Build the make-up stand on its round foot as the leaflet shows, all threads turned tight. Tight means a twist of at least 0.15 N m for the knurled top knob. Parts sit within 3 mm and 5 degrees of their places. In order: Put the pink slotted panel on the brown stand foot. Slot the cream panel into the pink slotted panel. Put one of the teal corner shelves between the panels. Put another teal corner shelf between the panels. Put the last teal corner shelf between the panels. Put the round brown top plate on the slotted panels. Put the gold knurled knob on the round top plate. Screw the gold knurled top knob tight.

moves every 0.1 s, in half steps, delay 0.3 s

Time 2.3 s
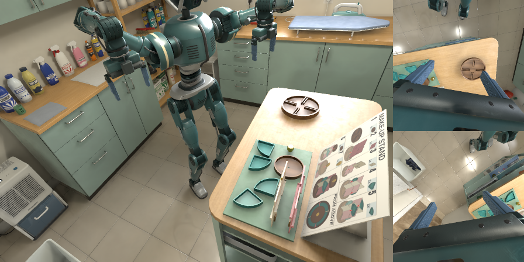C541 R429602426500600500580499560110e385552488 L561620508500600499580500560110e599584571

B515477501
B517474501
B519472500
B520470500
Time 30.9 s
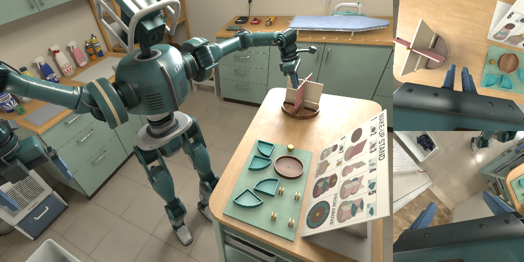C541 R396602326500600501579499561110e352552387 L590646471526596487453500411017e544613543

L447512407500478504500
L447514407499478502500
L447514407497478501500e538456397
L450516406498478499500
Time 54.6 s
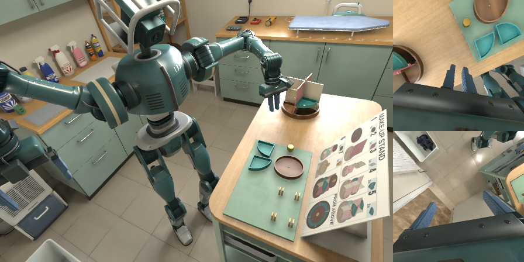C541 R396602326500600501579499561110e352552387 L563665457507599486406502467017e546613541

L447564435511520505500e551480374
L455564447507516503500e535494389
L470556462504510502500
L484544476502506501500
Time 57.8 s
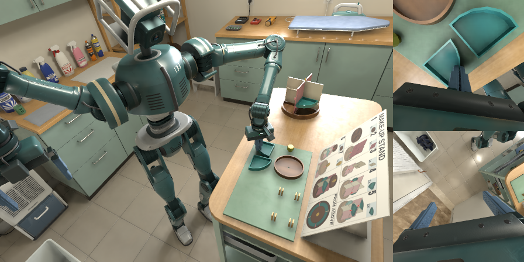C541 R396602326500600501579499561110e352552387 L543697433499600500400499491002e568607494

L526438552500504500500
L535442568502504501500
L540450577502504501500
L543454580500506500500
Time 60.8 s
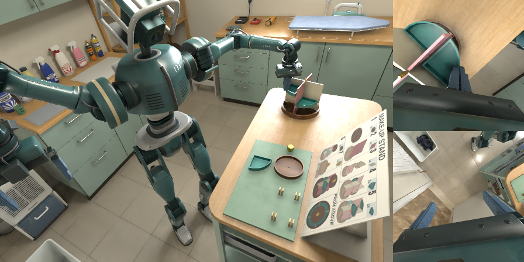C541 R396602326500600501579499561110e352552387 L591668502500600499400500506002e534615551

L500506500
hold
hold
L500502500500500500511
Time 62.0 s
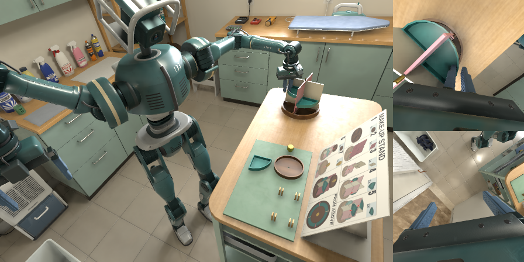C541 R396602326500600501579499561110e352552387 L592669503500600499400500506013e534614551

L471474439500516500500
L462488419500524500500
L456500411499528502500
L454508406499530502504
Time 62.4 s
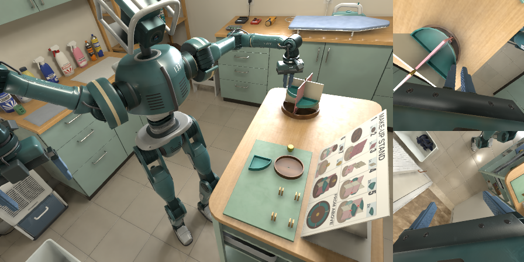C541 R396602326500600501579499561110e352552387 L590661499500600499400500509013e535614550

L454512406500530500500
L454514408500530500500
L454516408500530500500
L454520406500530500500
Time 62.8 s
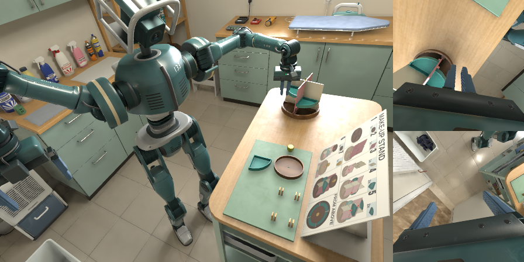C541 R396602326500600501579499561110e352552387 L581661479500600500404500529017e543610544

L456522406499530502500
L455524408497530501500
L455526408498530499500e542476413
L455528408498530499500e539476404
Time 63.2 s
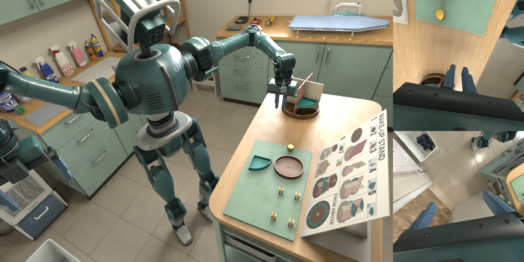C541 R396602326500600501579499561110e352552387 L570664459500600500414500551017e555605531

L457528409498530499500e532482401
L456532411500530500500
L458534412500530500500
L458540414497530501500
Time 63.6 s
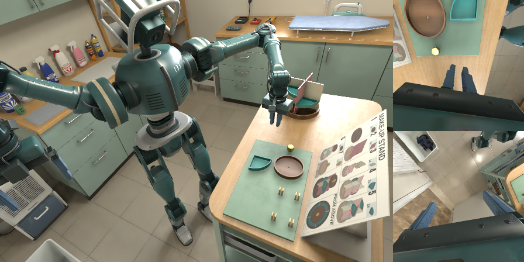C541 R396602326500600501579499561110e352552387 L560670438500600500428500569017e565600511

L459544416497530501500
L466544430498524499500
L475542451498514499500
L485534472500508500500e493510458
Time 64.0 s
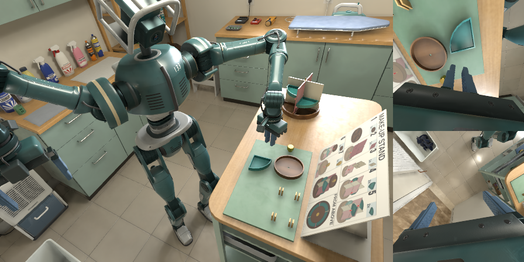C541 R396602326500600501579499561110e352552387 L551678419500600500446500584017e569600487

L493520484
L499510493
L499506497
hold
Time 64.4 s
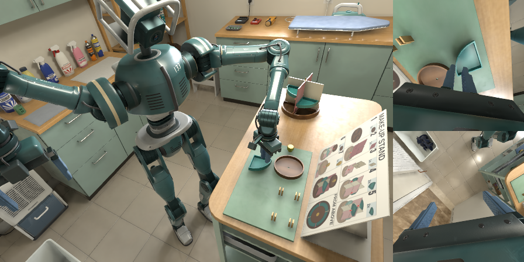C541 R396602326500600501579499561110e352552387 L545687407500600500457500590017e567604472

hold
L500500500
hold
hold
L500512500500502500500
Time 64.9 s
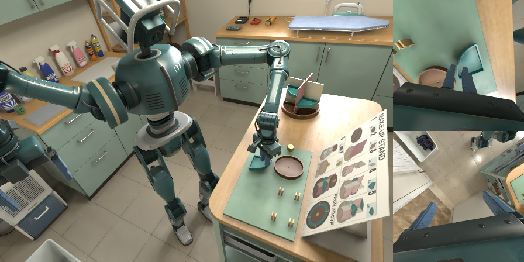C541 R396602326500600501579499561110e352552387 L544689406500600500457500591017e567604470

L501522498
L501530498
L498534499
L499528502
L500518500
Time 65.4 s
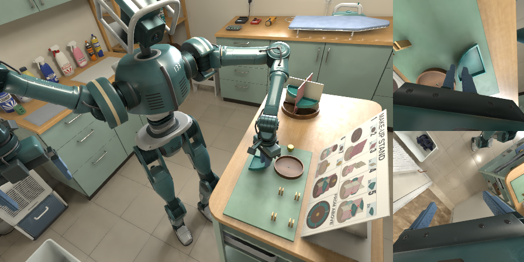C541 R396602326500600501579499561110e352552387 L545692405500600500458500591017e567605470

L500510500
hold
hold
L500498500500500500483
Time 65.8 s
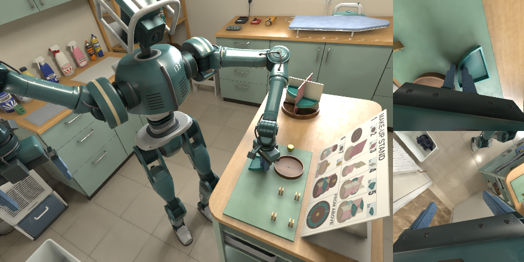C541 R396602326500600501579499561110e352552387 L544697406500600500458500591017e567608468

hold
hold
hold
hold
hold
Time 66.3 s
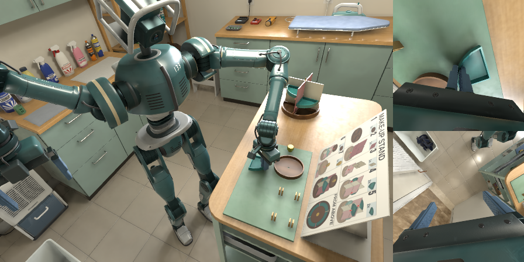C541 R396602326500600501579499561110e352552387 L544697406500600500458500591003e567609468

L500482500
L502462501
L510440508500496500500
L521424517500492500500
L535418531501484503500
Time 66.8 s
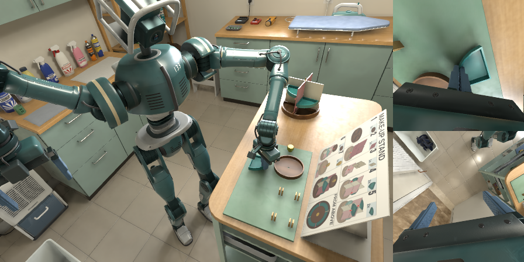C541 R396602326500600501579499561110e352552387 L544696406500600500458500591002e567608469

L547422543502478501500
L555428551500476500500e502470574
L560434555500474500500e498474575
L565442559502474501500
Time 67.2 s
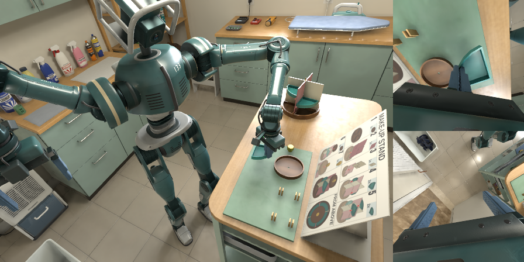C541 R396602326500600501579499561110e352552387 L549680409500600500452500588002e568601478

L568448562502474501500
L569452563500474500500
L569456565501474498500
L570458567503474499500
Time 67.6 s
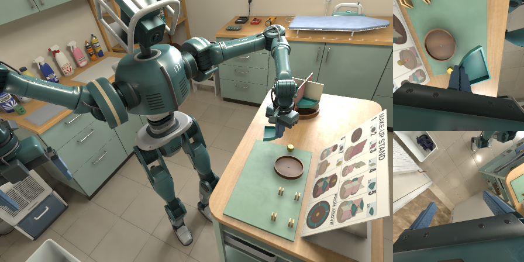C541 R396602326500600501579499561110e352552387 L562665422499600500436500577002e568596495

L572460568502474501500
L572466568500474500500
L572468568501474498500
L573470571503476499500
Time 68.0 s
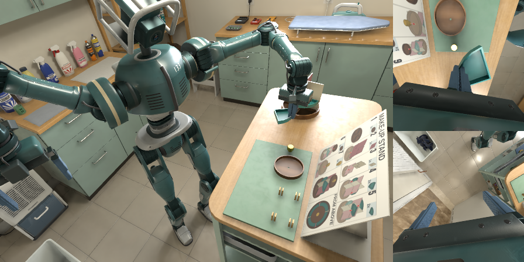C541 R396602326500600501579499561110e352552387 L577655436500600500422500563002e565597510

L573474571500476500500
L573478571500474500500
L574480573501474498500
L574482573501474498500
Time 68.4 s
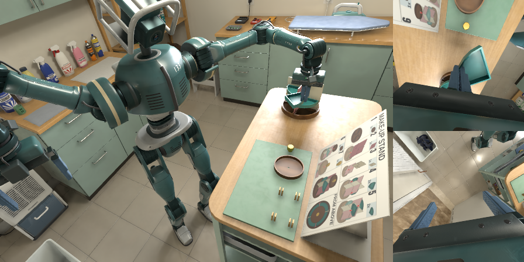C541 R396602326500600501579499561110e352552387 L594648452499600500411500546002e562599519

L573486575503474499500
L571492574503474499500e500492496
L570500576501474498500e503488493
L570506576501474498500
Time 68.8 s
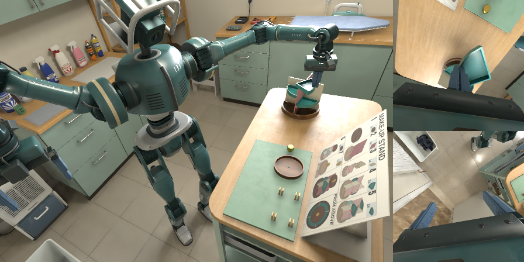C541 R396602326500600501579499561110e352552387 L610643468500600499404500527002e560600523

L568514577501474498500
L561530577501476498500
L552546573501476498500
L532566559501478498500
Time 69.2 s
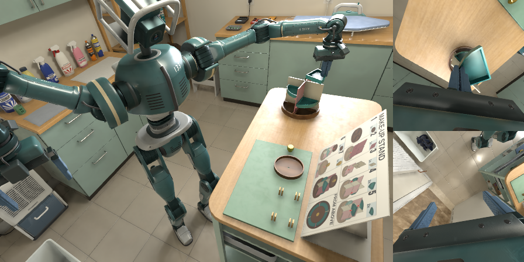C541 R396602326500600501579499561110e352552387 L626643485499600499400499507002e561598521

L510580543503480499500
L498572527503486499500
L494554515500492500500
L495536507498494499500
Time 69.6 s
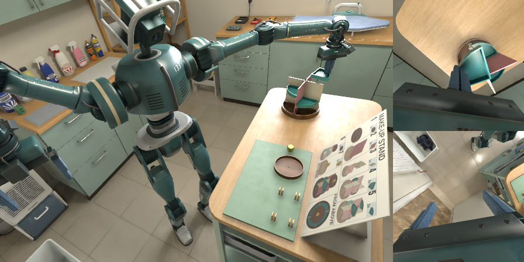C541 R396602326500600501579499561110e352552387 L636653501499600499401499489002e563599516

L497520503
L497508501
L499504502
hold
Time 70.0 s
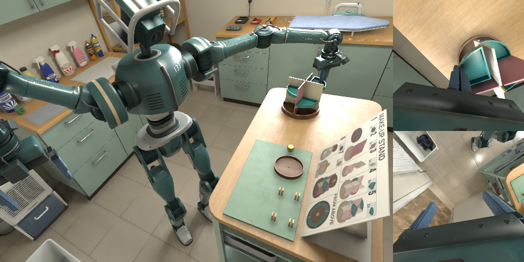C541 R396602326500600501579499561110e352552387 L635666505500600499402500480002e562603518

hold
hold
L492504499
L486508498503500499500
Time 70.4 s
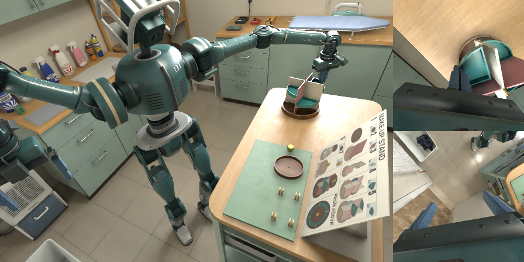C541 R396602326500600501579499561110e352552387 L635667505500600499402500480002e562603519

L487512499
L492512499
L496514500
L498514499
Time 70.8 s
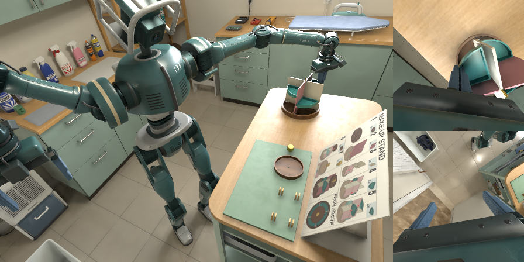C541 R396602326500600501579499561110e352552387 L633668505501600500402501480002e561604521

hold
hold
L500502500500502500511
hold
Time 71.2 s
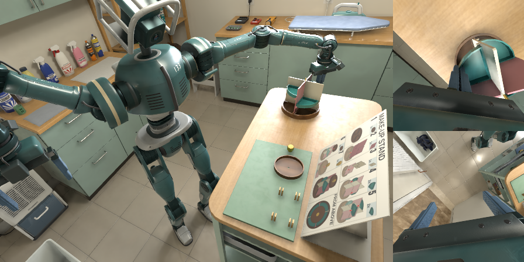C541 R396602326500600501579499561110e352552387 L632671505500600500402500480002e560604522

hold
hold
L500496500
L500482500
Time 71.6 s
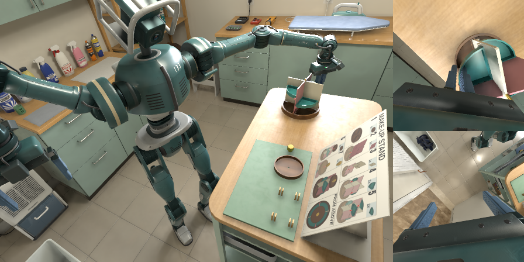C541 R396602326500600501579499561110e352552387 L633671505500600500402500481013e560604522

L499462497
L495442491500496500500
L490432483500492500500
L476434458500482500500
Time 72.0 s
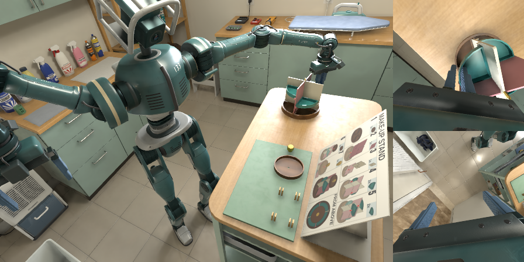C541 R396602326500600501579499561110e352552387 L632668505500600500402500481013e560604522

L463444431500472500500
L457462415500468500500
L453482409499466502500
L450496406499466502500
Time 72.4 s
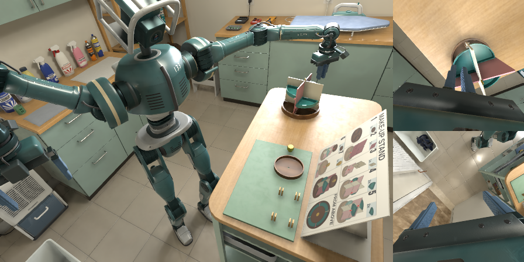C541 R396602326500600501579499561110e352552387 L628654498501600500404501471013e559602525

L450504406499466502506
L450510406500464500500e512488477
L450514406500464500500e512486470
L450518406499466502500e517490464
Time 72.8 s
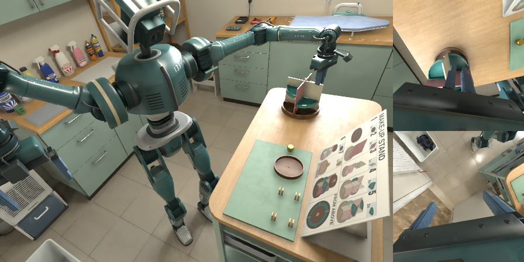C541 R396602326500600501579499561110e352552387 L618650478500600500415501448013e559602525

L452520407497466501500e516492461
L451524409498466499500e518492456
L451526409500464500500e517490448
L451530409499464502500
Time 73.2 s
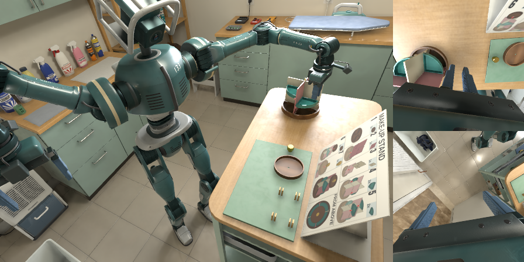C541 R396602326500600501579499561110e352552387 L607654457500600500432500427019e562600518

L453530409498466499500
L453532409498466499500
L452534411497466501500
L452536411497466501500
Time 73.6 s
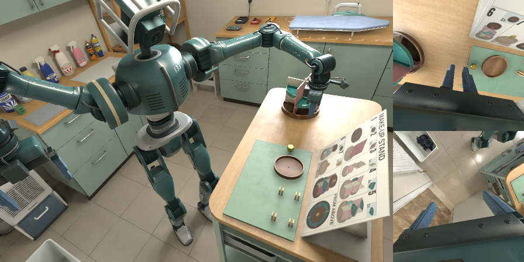C541 R396602326500600501579499561110e352552387 L596660436500600500454500411019e566598506

L454540412500466500500
L453542414500464500500e499506418
L455544415498464499500e494508413
L456550417498466499500
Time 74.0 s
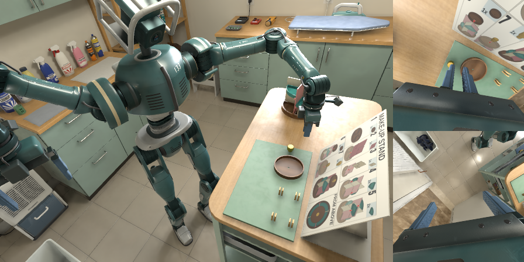C541 R396602326500600501579499561110e352552387 L585668417499600500478499402019e569598491

L457554424498470499500
L468550441500480500500
L479542461500488500500
L488528478498494499500
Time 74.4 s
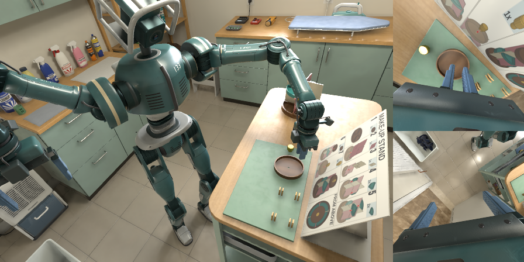C541 R396602326500600501579499561110e352551387 L575679398499600500505500400019e567601471

L494516489
L498508495
hold
L501500498
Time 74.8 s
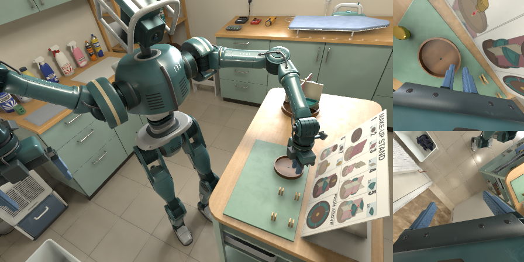C541 R396602326500600501579499561110e352551387 L571687390499600499513500401019e564606461

hold
L500500500
hold
L500502500
L500512500
L498524499
L497534501
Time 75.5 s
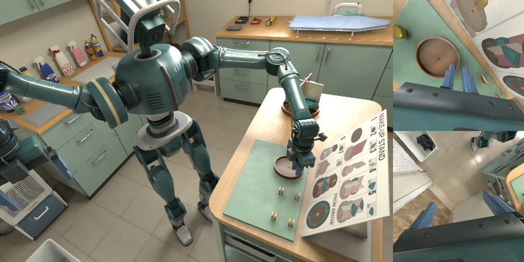C541 R396602326500600501579499561110e352551387 L570687389500600499513499401019e564607460

L499540502
L500532500
L500522500
L500510500
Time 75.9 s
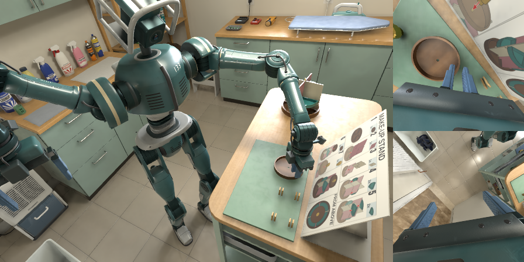C541 R396602326500600501579499561110e352551387 L570692389499600499513499401019e564609459

hold
L500500500
L500500500500500500481
L500500500
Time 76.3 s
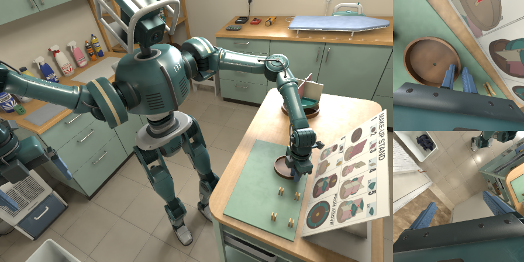C541 R396602326500600501579499561110e352551387 L570697389499600499513499401019e563612458

hold
hold
hold
hold
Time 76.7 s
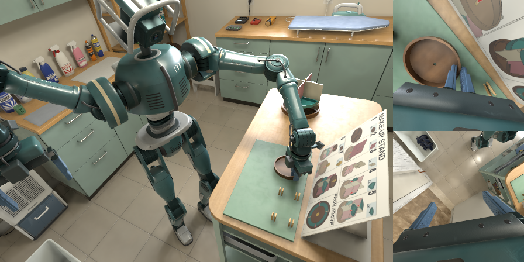C541 R396602326500600501579499561110e352551387 L570697389499600499513499401007e563612458

L500482500
L503460503
L511442520500498500500
L518434540
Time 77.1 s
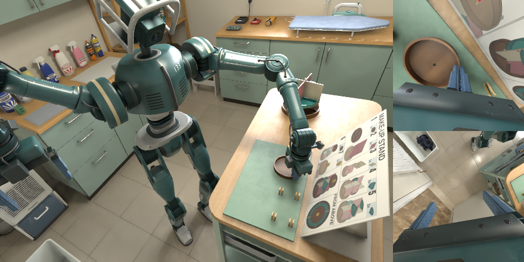C541 R396602326500600501579499561110e352551387 L570697390499600499513499401002e563612458

L528432559500496500500
L535434573500494500500
L539438579501494503500
L538442581501496503500e507472578
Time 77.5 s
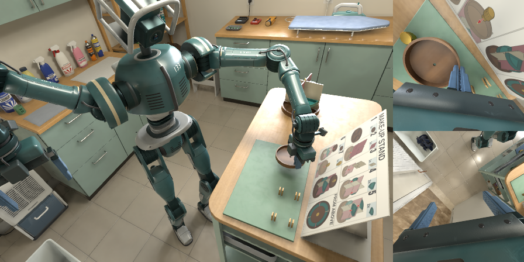C541 R396602326500600501579499561110e352551387 L573684396500600499514499401002e566606465

L540446583502496501500e501474582
L541448586502494501500
L542450588502494501500
L542452588500496500500
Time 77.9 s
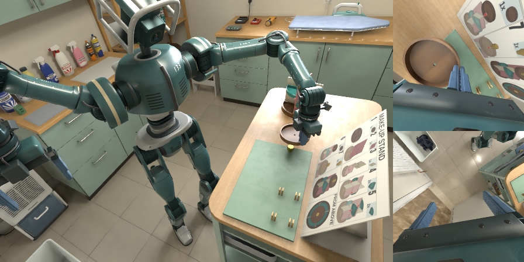C541 R396602326500600501579499561110e352552387 L582670413499600498518498402002e569599483

L542454588500496500500
L542456588502494501500
L542458588503494499500
L543460591503494499500
